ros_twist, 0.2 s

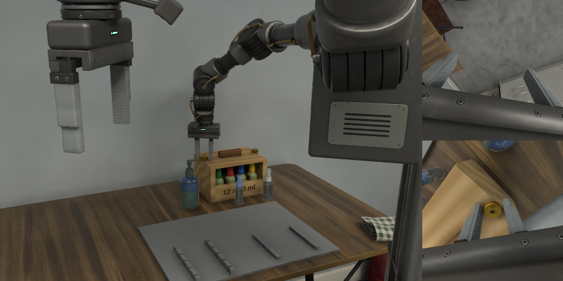R 508 -602 902, 0 0 -100, 100 8 0, 35. L 368 445 1301, 0 0 -100, 0 100 0, 110. Base. Camera 124 914 1441, 22 -93 -29, -97 -23 0

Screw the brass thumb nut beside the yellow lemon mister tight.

right_twist: {linear: {x: 0.001, y: -0.003, z: 0.000}, angular: {x: 0.00, y: 0.00, z: -1.28}}
right_gripper: {position: 0.021}
left_twist: {linear: {x: 0.000, y: 0.000, z: 0.000}, angular: {x: 0.00, y: 0.00, z: 0.00}}
left_gripper: {position: 0.110}
cmd_vel: {linear: {x: 0.000, y: 0.000}, angular: {z: 0.00}}
